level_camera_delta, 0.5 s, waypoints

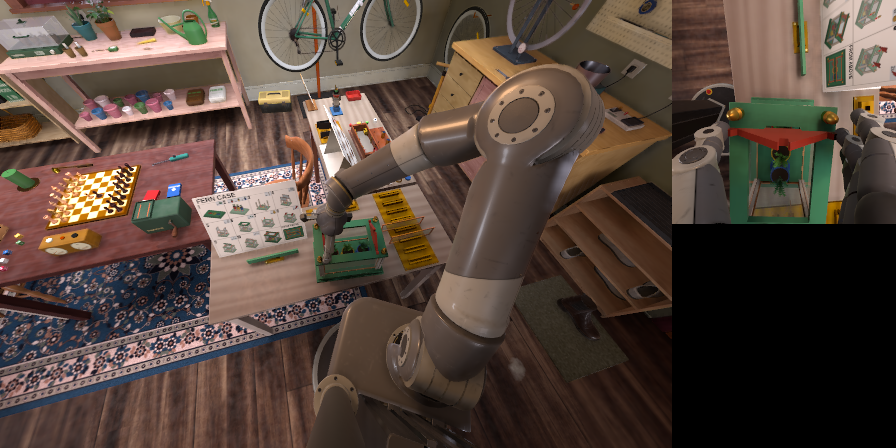R -44 730 388, -23 97 -2, -13 -1 99, 144, tips 0 -86 177, 30 95 176, 0 81 179, -30 95 176. Base. Head 16 58. Camera 946, 0 85 52, 100 0 0

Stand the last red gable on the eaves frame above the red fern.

R501509500501500503485t500509503i500500500m500485503r500500500 B500500500 E499500
